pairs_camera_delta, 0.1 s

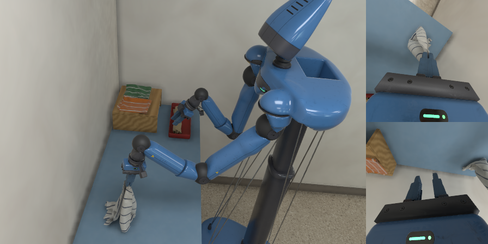R -46 -7 1836, -64 61 47, 24 74 -63, 30. L -240 268 1451, -31 81 50, -91 -9 -41, 2. Base. Camera 2245, 9 -80 -59

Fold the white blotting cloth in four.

R: position x=+1 y=+0 z=+0 | L: position x=+1 y=-1 z=+0 rotation rx=+0.0 ry=+0.0 rz=+0.1 grip=-2 | base forward=+0 left=+0 turn_left=+0.0
